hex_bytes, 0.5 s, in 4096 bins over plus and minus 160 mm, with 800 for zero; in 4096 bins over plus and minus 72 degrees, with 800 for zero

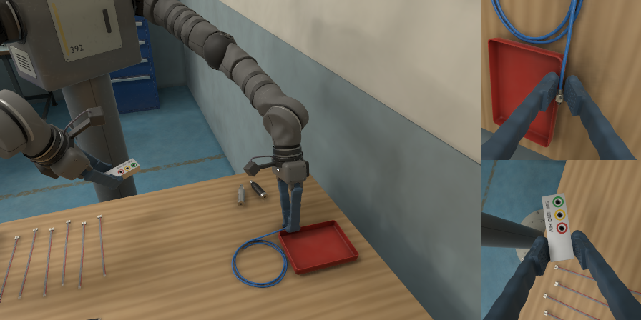R -277 438 541, 24 81 54, 70 24 -68, 27. L 129 569 528, 10 93 -36, -24 38 89, 8. Camera 1397, 1 59 81, 100 -1 0

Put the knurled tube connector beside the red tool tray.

800800800800800800FF87FC7CE7FE800800800ED6
